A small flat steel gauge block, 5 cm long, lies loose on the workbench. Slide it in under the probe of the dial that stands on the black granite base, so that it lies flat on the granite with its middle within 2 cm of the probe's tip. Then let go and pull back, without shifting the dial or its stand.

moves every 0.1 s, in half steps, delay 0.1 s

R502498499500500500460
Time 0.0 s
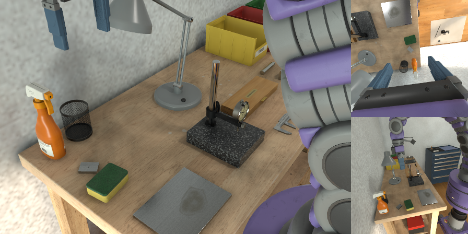C537 R453568401500600499442500419094e497490366

R499514503500514504460
R496538505498534510460
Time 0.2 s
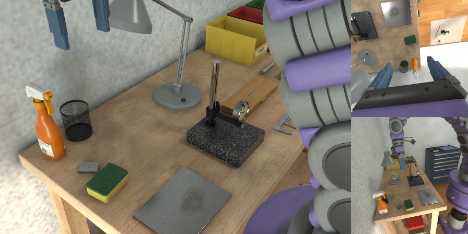C537 R453569401499600500439499421082e498491367

R495558507497550513465
R489568510497558515500
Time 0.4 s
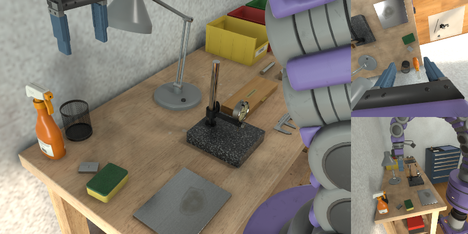C537 R452575402495600499425496433064e499493368

R488570508496560518500
R491570509494560519500
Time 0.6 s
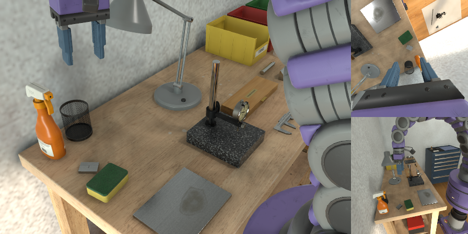C537 R451582403490600499416492447050e499494369

R491570509491560518500
R489570510489562517500
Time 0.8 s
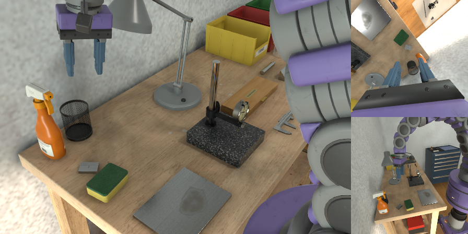C537 R449589404484599500407485467047e500497371

R489572510487560518500
R491570509485560519500
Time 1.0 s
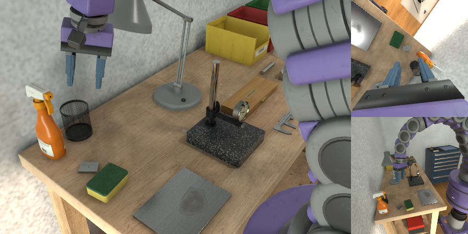C537 R448598405478598499403478490047e500501374

R491568509483560520500
R491570509482558518500
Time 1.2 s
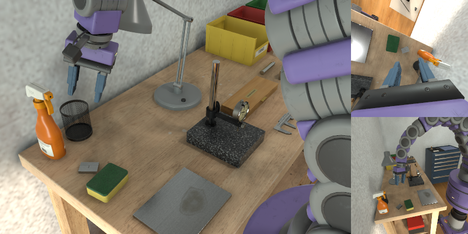C537 R446608406470595499406470519047e501508379

R490568512481558519500
R490568512478558518500
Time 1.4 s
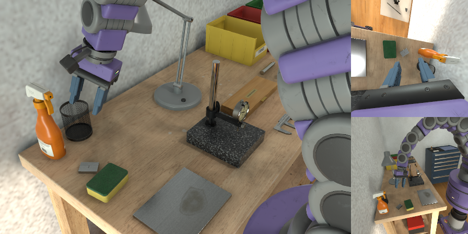C537 R445613408465594500412467535047e501511381

R491570509475558517500
R491570509475556517500
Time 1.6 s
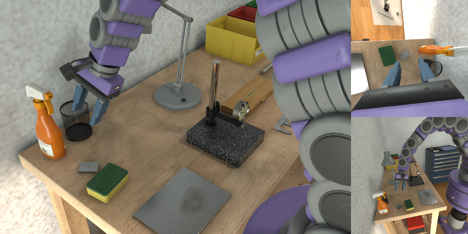C537 R443623409458591499427467560047e502520388

R490568512473556518500
R491570509471554517500
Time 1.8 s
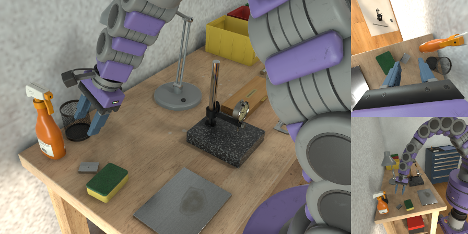C537 R442631410452588500444470577047e504528392

R490570507471552517500
R488568508469552518500
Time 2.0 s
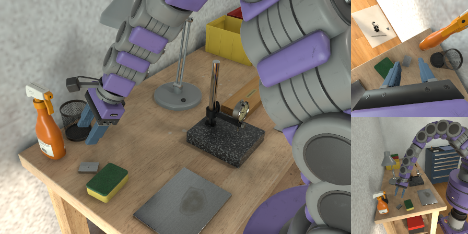C537 R441637411448585499457475587047e505532395

R488570508466552517500
R489570506466550517500
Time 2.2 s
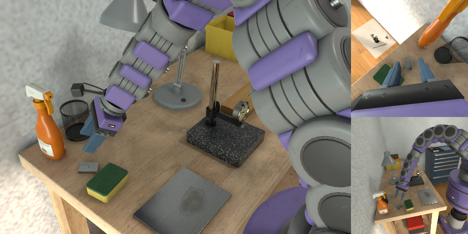C537 R439647412441581499481487597047e509547400

R490564503473538514500
R493560499484522508500
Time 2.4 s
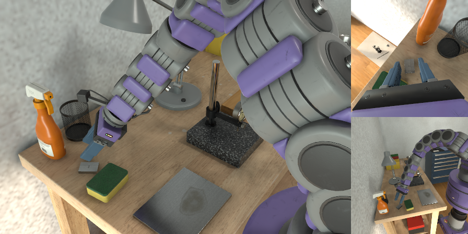C537 R438654413437578500496497600047e511557400

R493540499493510504500e485544492
R497514499e491516496
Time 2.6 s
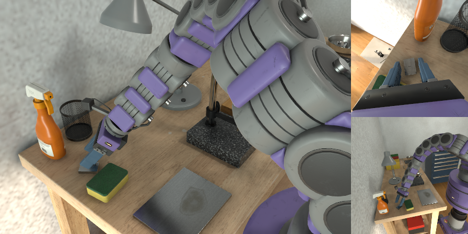C537 R437659413436577500500500600047e510560399

Re495506498
hold
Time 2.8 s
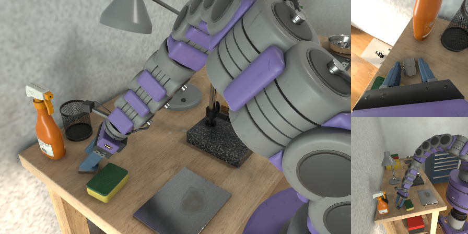C537 R437659413436577500501501600047e509562399

hold
R500506496
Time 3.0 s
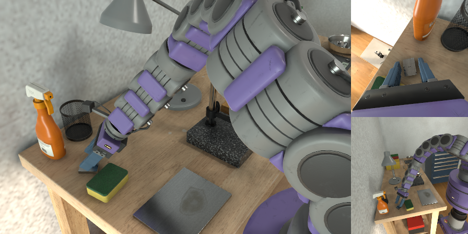C537 R437659413436577500501501600047e509562399

R500516491503498501500e487516500
R500522491
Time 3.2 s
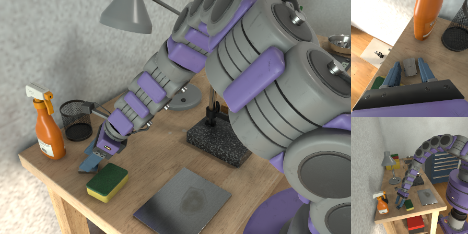C537 R437661412436576500500500600047e509564399

R502518495502498499500
R501508497
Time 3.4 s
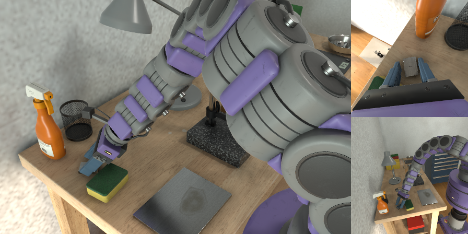C537 R437664412436577500500500600047e508565399

hold
hold
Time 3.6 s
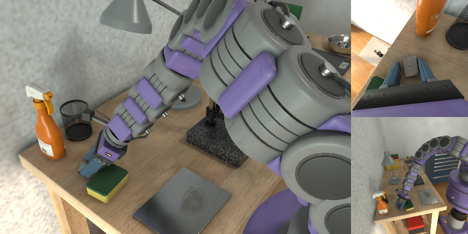C537 R437665412436577500499499600047e507566398

R502496499500500500460
R502496499500500500460
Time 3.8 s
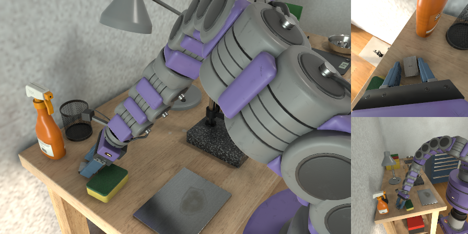C537 R437664412436577500499499600046e507566398

R502496499500500500460
R501496497500500500465
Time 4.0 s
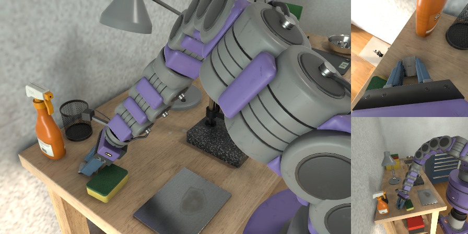C537 R437664412436577500499499600035e507566398

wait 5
R501494497
hold
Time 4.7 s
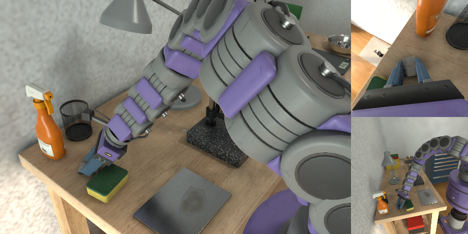C537 R437664412436577500499500600034e507566398

hold
R502496499
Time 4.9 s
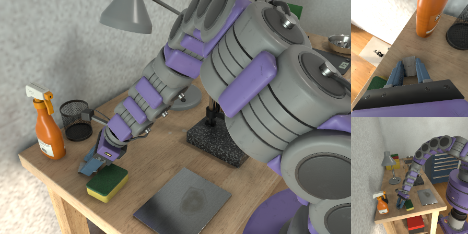C537 R436664412436577500499500600034e507566398

hold
R501492497
R501472497
R504450498
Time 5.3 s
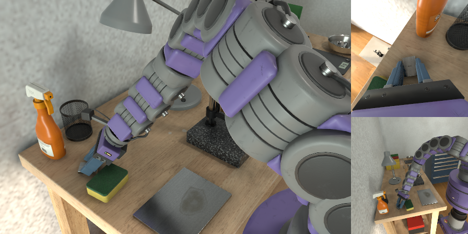C537 R436663412436577500499499600034e508564399

R517430498
R532422497498500501500
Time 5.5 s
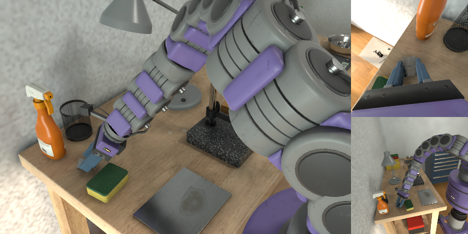C537 R437659412436577500499499600034e509561399

R563438496
R593466497
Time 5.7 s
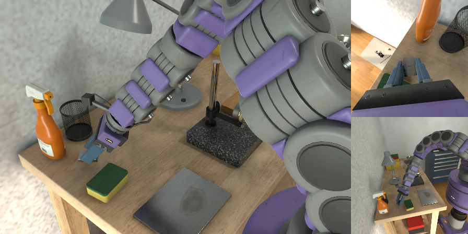C537 R441649411436577501500499600034e519551401

R607482494
R610490495
